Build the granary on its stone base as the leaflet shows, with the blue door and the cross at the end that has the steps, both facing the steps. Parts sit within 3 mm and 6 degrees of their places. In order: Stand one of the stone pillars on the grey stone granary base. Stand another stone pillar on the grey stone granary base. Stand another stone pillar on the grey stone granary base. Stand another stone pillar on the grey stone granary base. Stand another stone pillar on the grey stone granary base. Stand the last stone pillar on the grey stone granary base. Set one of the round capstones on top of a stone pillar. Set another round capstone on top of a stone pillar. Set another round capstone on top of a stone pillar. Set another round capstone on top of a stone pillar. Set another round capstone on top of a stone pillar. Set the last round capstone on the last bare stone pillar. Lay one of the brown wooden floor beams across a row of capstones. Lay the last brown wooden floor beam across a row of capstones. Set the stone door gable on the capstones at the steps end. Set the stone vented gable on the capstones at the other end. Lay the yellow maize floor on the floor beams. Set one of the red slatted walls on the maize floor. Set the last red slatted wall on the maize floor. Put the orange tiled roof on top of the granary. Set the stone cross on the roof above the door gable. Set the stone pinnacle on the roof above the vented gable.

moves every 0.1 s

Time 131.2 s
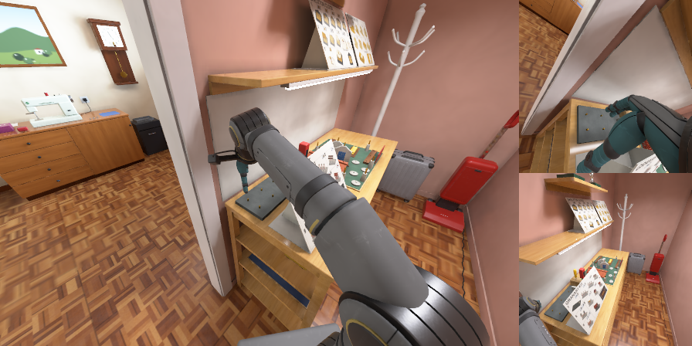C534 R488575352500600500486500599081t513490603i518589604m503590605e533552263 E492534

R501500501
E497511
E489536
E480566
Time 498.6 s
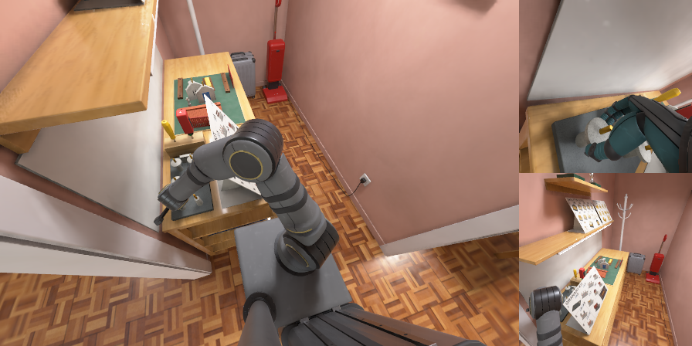C558 R418658314500600499428501569044t514510605i518566606m503566605e498558296 E485558

Rt500494500i500507500m500506500
Rt499493500i500509500m500509500
Rt499495500
hold
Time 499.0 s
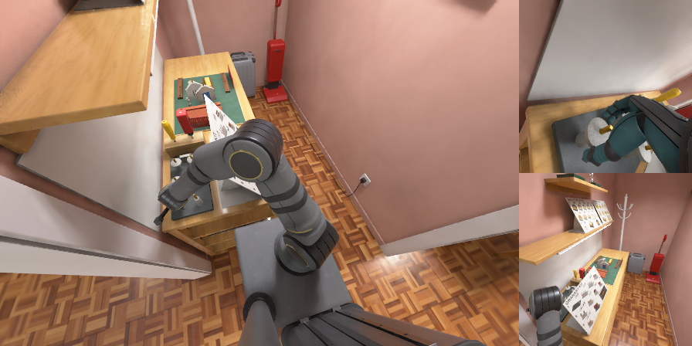C558 R418658314500600499428501569058t513504605i518575606m503574605e497558296 E485558

R501497501
R501488501
R502476502
R505461507
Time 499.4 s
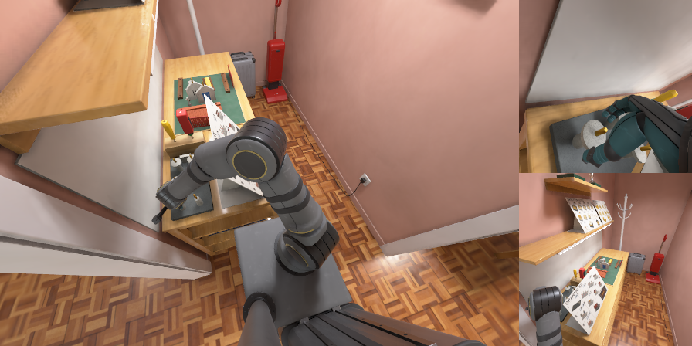C558 R419654314500600499428501569059t513503605i518575606m503575605e499556295 E485558

R510449514
R517443523
R523441531
R528443537
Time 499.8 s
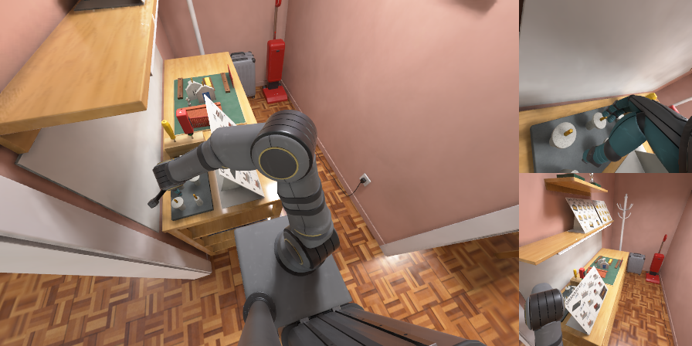C558 R424636321500600499428500569059t513503605i518575606m503575605e509550292 E485558

R531445542
R532448544
R533450545
R533450545
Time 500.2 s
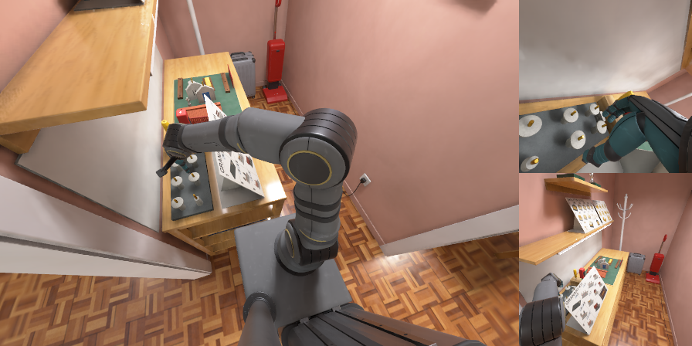C558 R433620335500600499428500569059t513503605i518575606m503575605e520546287 E485558

R534451546
R535452547
R537456549
R539463552e513502512
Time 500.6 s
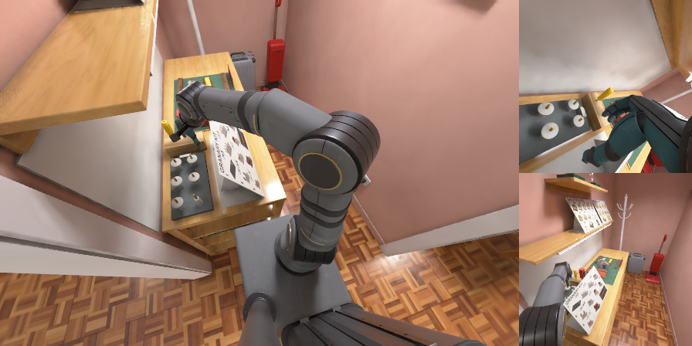C558 R444605350500600499428500569059t513503605i518575606m503575605e524545284 E485558

R541471555
R542481557
R542489557
R539497552
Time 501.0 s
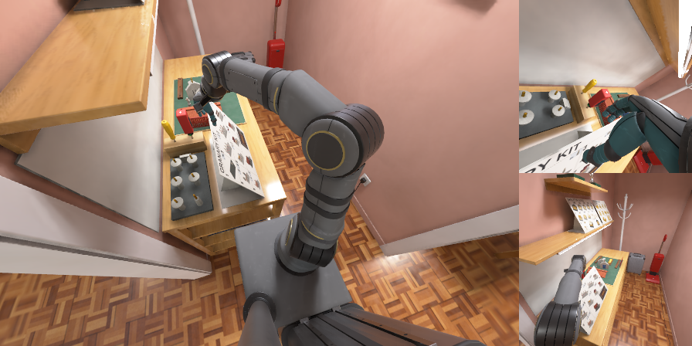C558 R457599367500600499428501569059t513503605i518575606m503575605e529546292 E485558

R533502544
R522504528
R512503515
hold
